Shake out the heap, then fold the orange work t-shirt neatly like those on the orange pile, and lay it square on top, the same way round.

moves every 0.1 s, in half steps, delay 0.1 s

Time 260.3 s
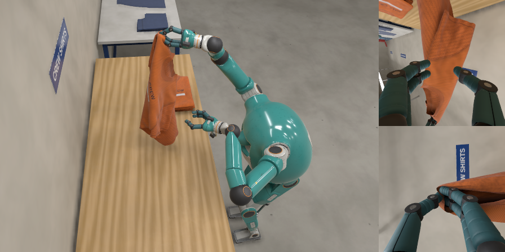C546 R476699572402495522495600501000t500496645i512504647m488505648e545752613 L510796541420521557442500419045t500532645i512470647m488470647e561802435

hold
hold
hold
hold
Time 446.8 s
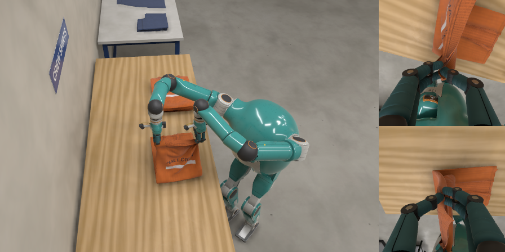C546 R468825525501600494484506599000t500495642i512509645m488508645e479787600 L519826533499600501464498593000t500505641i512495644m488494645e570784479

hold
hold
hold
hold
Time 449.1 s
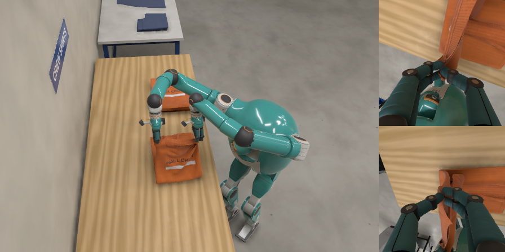C546 R468828530504596473485528595000t500496642i512509645m488508645e482791616 L519829537508598481465521591000t500505641i512495644m488494645e568779496

hold
hold
hold
hold
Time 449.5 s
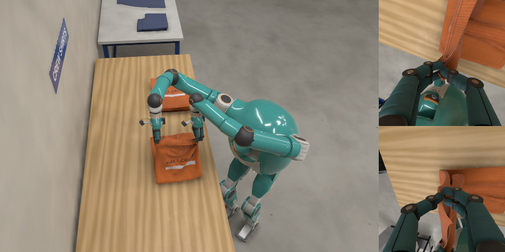C546 R468828530504596473485528595000t500496642i512509645m488508645e482791616 L519829537507598481465521591000t500505641i512495644m488494645e568779496

R500500497 L501500498
R501500496 L501500496 B499499500
R501500496 L501500496
R501500496 L501500496 B498498500
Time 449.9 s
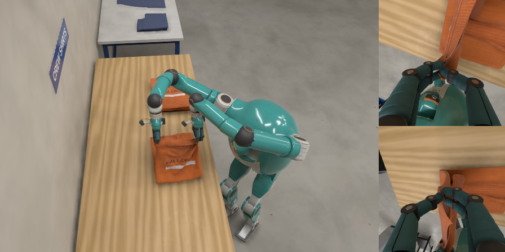C546 R468828529504596473485528595000t500496642i512508645m488508645e482791616 L519829536507598481465521591000t500505641i512495644m488494645e568779496

R501500493 L501500493 B498497500
R503500490 L500500490 B497496500
R502500488 L502500488 B497495500
R502500488 L503500487 B496494500
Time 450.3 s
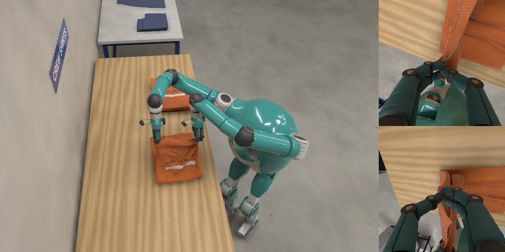C546 R468828529504596473485528595000t500496642i512509645m488508645e481791616 L519829536507598481465521591000t500505641i512495644m488494645e568779496

R501500486 L503500487 B495494500
R502500484 L504500485 B495494500
R504498482 L504498482 B495493500
R502498481 L503500480 B494493500
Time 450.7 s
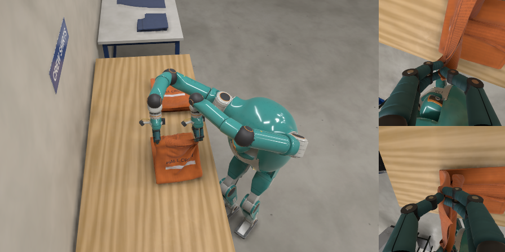C546 R468828529504596473485528595000t500496642i512509645m488508645e479791617 L519829537507598481465521591000t500505641i512495644m488494645e568778496

R503500480 L503500480 B494492500
R505500478 L505500481 B494491500
R503500477 L505500478 B493491500
R503502477 L503500474 B492490500
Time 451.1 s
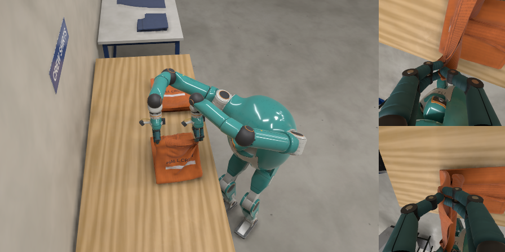C546 R468828529504596473485528595000t500496642i512508645m488508645e478790617 L519829536507598481465521591000t500505641i512495644m488494645e569778496

R506500477 L505498474 B492490499
R505498474 L507500475 B492489499
R504500472 L505500474 B492489500
R505500471 L504500470 B491489500
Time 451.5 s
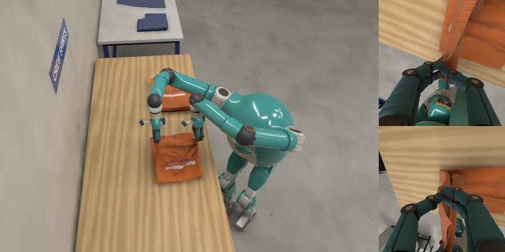C546 R468828530504596473485528595000t500496642i512508645m488508645e476790617 L519829537507598481465521591000t500505641i512495644m488494645e569778497

R505500471 L504500470 B491488500
R506498469 L506500469 B491488500
R505500468 L505500471 B491487500
R505500468 L505500468 B490487500
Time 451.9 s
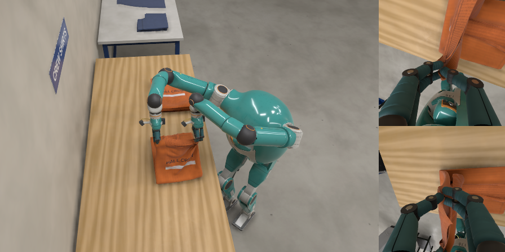C546 R468828529504596473485528595000t500496642i512508645m488508645e474790617 L519829536507598481465520591000t500505641i512495644m488494645e570779498

R505500468 L506500467 B490487500
R505500468e502492468 L508498468 B490487500
R506500467 L508498468 B489486500
R506500467 L506500467 B489486500
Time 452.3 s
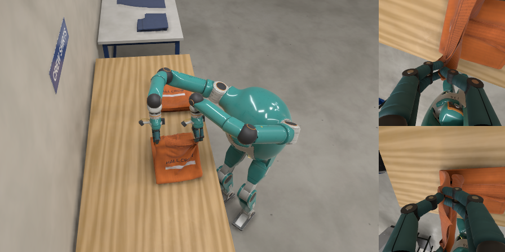C546 R468828529505596473485528595000t500496642i512508645m488508645e473790618 L519829536507598481465520591000t500505641i512495644m488494645e572779500

R506500467 L506500467 B490486500
R505498465 L507500465 B490486500
R506500464 L506500464 B489486500
R507500465 L505500465 B489486499
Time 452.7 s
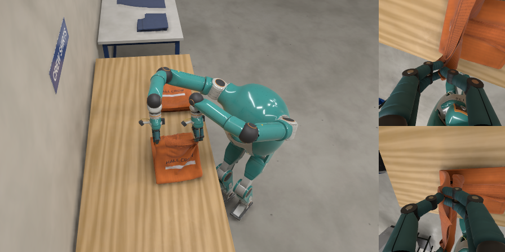C546 R468828529505596473485528595000t500496642i512508645m488508645e472789618 L519829536507598481465520591000t500505641i512495644m488494645e573780502

R508498468 L508500468 B489486499
R506500467 L507500465 B489486500
R505502465 L506500464 B490487500
R505500465 L505500465 B490487500
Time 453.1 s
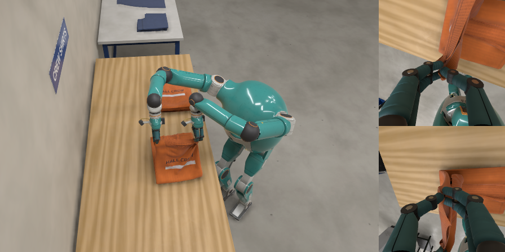C546 R468828530505596473485528595000t500496642i512508645m488508645e471789618 L519829537507598481465520591000t500505641i512495644m488494645e575781505

R506498467 L506500467 B490486500
R506500467 L506500467 B490486500
R505500468 L506498469 B490487500
R505500468 L506500467 B490487500
